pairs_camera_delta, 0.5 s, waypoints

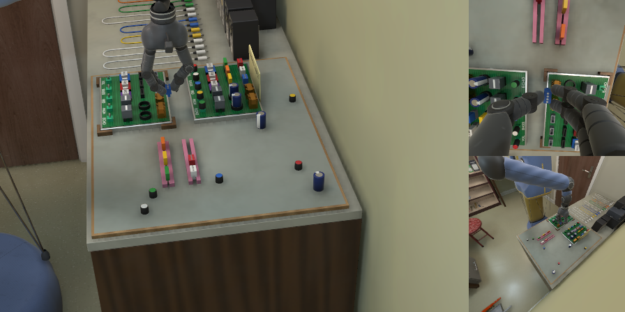R -164 -179 1944, 2 81 58, -99 10 -11, 9, tips 0 -15 176, 15 16 178, -15 16 178. Base. Camera 1112, -3 -81 -59

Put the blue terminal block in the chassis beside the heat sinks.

position x=-35 y=-25 z=+98 rotation rx=+0.2 ry=-0.4 rz=+1.1 grip=-9 thumb thumb_x=+0 thumb_y=+7 thumb_z=-3 index index_x=+0 index_y=-6 index_z=-2 middle middle_x=+0 middle_y=-6 middle_z=-2 | base forward=+0 left=+0 turn_left=+0.0
